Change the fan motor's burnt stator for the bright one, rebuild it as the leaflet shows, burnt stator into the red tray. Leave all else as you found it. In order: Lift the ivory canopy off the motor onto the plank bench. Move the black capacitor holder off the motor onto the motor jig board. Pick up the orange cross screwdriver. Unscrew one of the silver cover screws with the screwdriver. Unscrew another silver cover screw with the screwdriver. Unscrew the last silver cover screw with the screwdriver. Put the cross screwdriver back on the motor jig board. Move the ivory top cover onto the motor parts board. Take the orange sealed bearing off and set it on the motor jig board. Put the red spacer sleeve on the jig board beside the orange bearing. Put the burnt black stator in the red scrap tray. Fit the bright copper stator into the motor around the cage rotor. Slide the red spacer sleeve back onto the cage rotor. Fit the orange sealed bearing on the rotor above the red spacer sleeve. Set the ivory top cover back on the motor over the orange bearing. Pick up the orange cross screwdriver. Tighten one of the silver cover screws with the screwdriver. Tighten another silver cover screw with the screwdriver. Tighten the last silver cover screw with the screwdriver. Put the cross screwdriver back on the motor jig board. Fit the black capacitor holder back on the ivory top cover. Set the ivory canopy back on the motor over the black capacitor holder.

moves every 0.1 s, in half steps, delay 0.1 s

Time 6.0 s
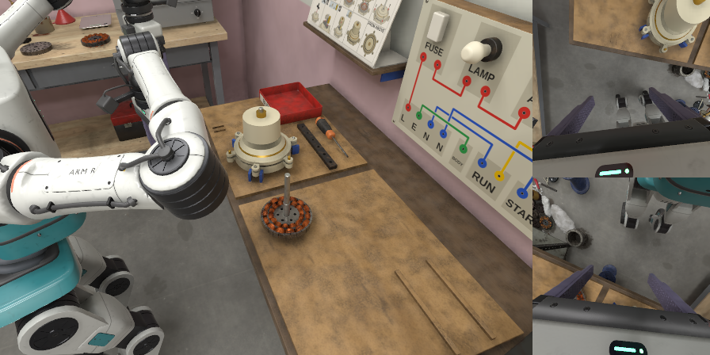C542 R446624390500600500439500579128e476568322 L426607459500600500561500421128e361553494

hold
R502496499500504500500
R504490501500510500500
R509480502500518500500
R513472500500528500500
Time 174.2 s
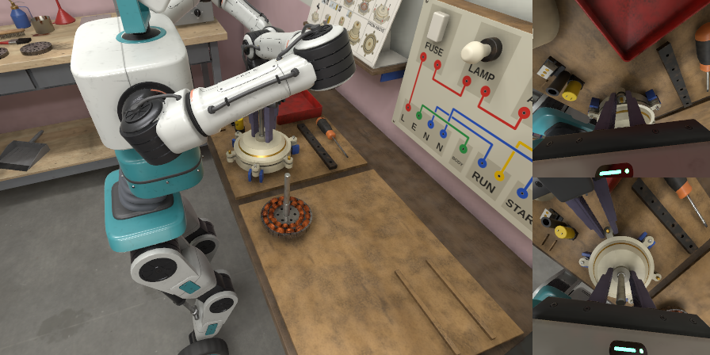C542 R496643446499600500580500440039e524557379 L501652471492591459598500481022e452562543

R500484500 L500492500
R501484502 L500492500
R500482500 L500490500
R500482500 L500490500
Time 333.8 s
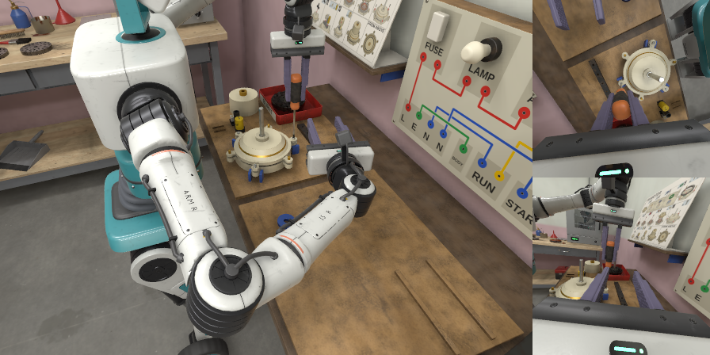C542 R534613419493506600600500507055e486595300 L520616455500600500400500494029e474553514

hold
hold
L500504500502498499500e499494496
L500502500502490499500e498490494
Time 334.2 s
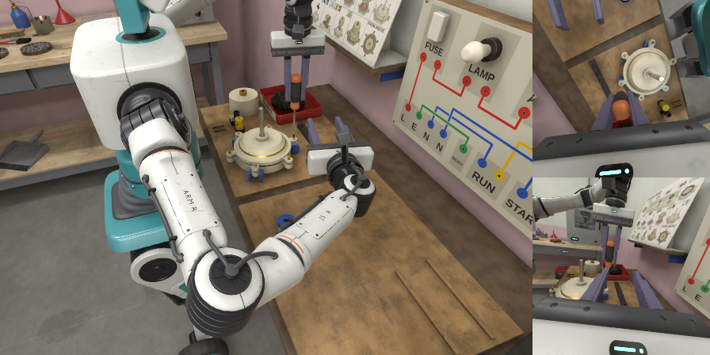C542 R534613419493506600600500507055e486595300 L520616455500600500400500493029e474553514

L501502502500490500500
hold
hold
hold
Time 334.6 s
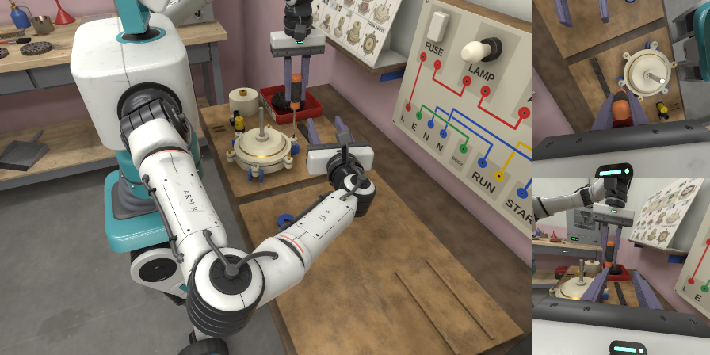C542 R534613419493506600600500507055e486595300 L520616455500600499401500488029e473552514

L500490500
L496478495502498499500
L486462481502486499500
L474456468500474500500
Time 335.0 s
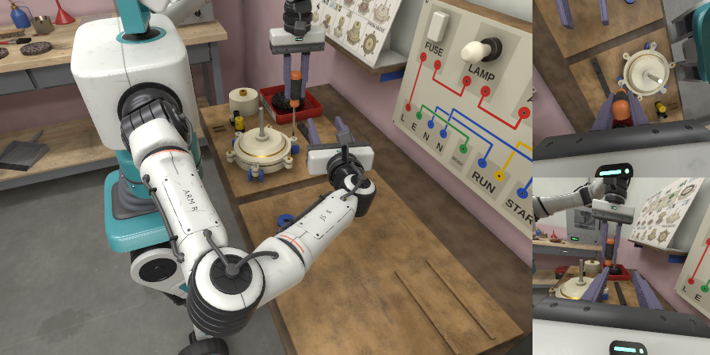C542 R534613419493506600600500507055e486595300 L519613454500600500401500486029e473551513

L465464458500468500500
L459480454500466500500e493470477
L459492447501466502500e495472474
L458498448499466502500e496476474
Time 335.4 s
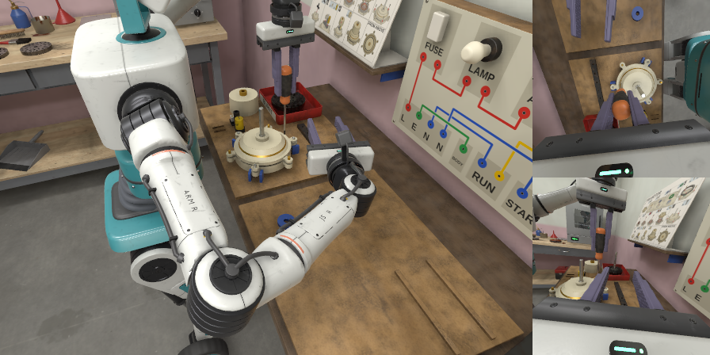C542 R534613419493506600600500507055e486595300 L511607445500600501407501462029e472544509

L456500450498464501500
L458500448500464500500
L456504448500466500500
L458510448500466500500
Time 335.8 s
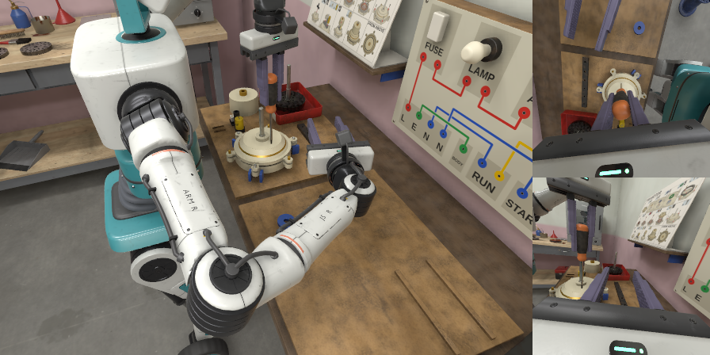C542 R534613419493506600600500507055e486595300 L502607433500600501421500439029e471539503

L460518456498466501500e495482470
L463524461498466501500e495484470
L472524469498474501500e499490475
L483518478500478500500
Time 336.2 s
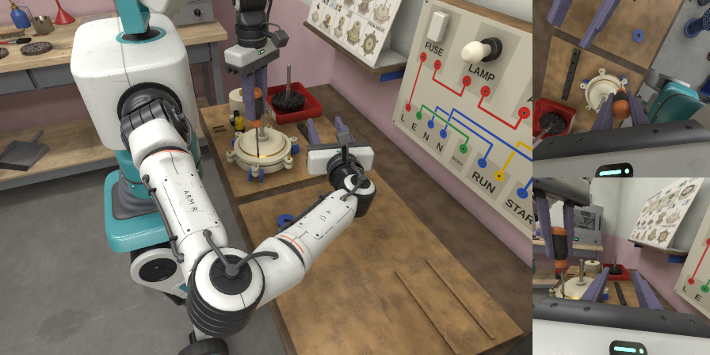C542 R534613419493506600600500507055e486595300 L493611424500600500439500421029e470535496

L491510490500454500500
L497502497500424500500
L501500502498412501500e475470486
L501500502498410501500
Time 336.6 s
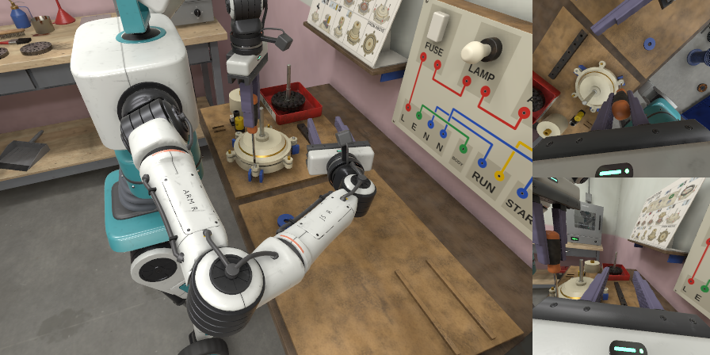C542 R534613419493506600600500507055e486595300 L491613422500600500476500403029e468532492

L500500500500408500500
L500500500500408500500e472470477
L502500501500408500500
L502500499500408500500e485484486
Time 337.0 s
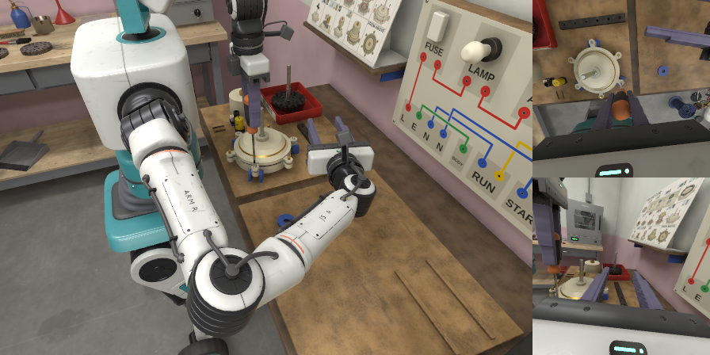C542 R534613419493506600600500507055e486595300 L491613422500600500544500410029e462526488

L500502500500408500500e499498496
L500502500500410500500e499498498
L500500500500410500500e497498497
L500500500500414500500
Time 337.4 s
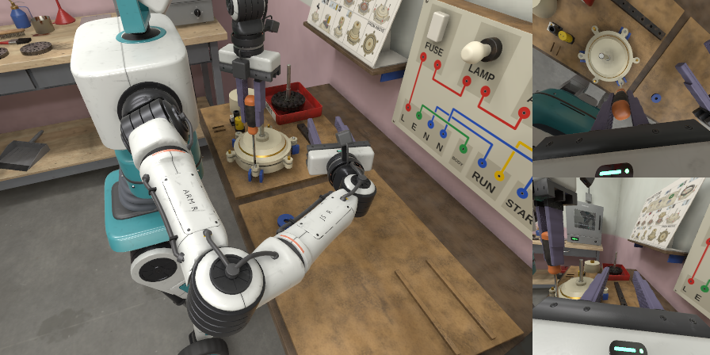C542 R534613419493506600600500507055e486595300 L491614422500600500588500452029e460523487

L500500500500446500500
hold
L500500500500498500500
hold
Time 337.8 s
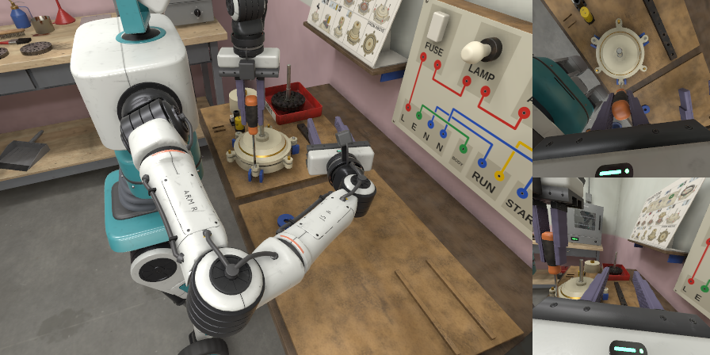C542 R534613419493506600600500507055e486595300 L491614422500600500600500491029e458522485

hold
L500506500
L496514501499506498500
L496512501499542498500
L500506500500584500500
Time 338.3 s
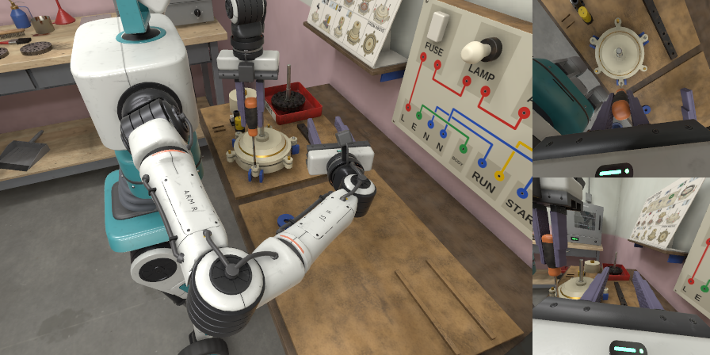C542 R534613419493506600600500507055e486595300 L491615422501600500599499485029e459522485

L502506499501602502500e536536525
L502506499501606502500
L500504500500606500500
L500504500500606500500e529538521
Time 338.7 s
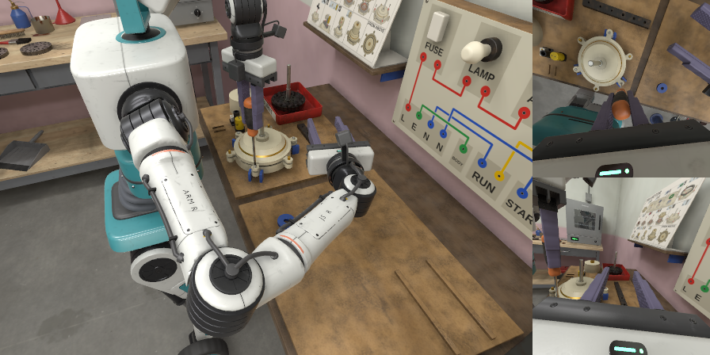C542 R534613419493506600600500507055e486595300 L491615422500600501562500422029e465529490

L501504502500606500500
L502504499501606502500e526536517
L502504501501606502500
L501504502500606500500
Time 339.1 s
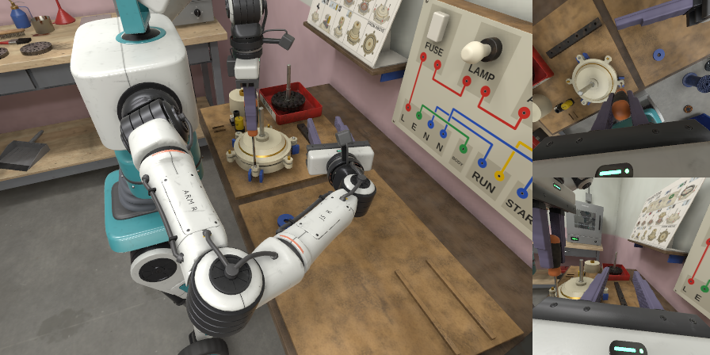C542 R534613419493506600600499507055e486595300 L491615422500600500488500401029e471537494

L500504500500606500500e520536511
L501504502500606500500
L502504501500606500500e518534505
L502504501500606500500
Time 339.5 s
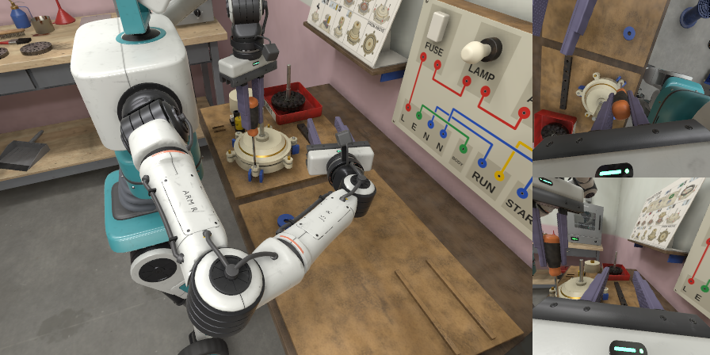C542 R534613419493506600600500507055e486595300 L491615422500600500427500431029e476544496

L501504498502606499500
L501504498502606499500e515528500
L502504499500606500500
L498504501499606498500
